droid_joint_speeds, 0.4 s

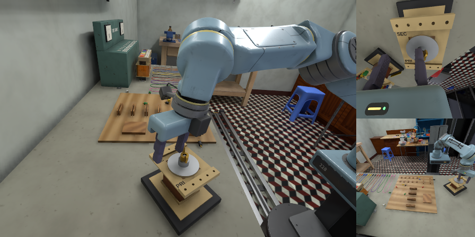R joints 5 61 41 42 -65 93 -137, 768 94 139, 14 2 -99, -75 -65 -12, 50. Torso joints 439. Base. Camera 810 376 377, -11 -85 -51, -99 7 9

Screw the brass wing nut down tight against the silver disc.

[0.19, -0.16, 0.20, 0.52, -0.05, -0.24, 0.20, 0.31, -0.001, 0.000, 0.000, 0.000]
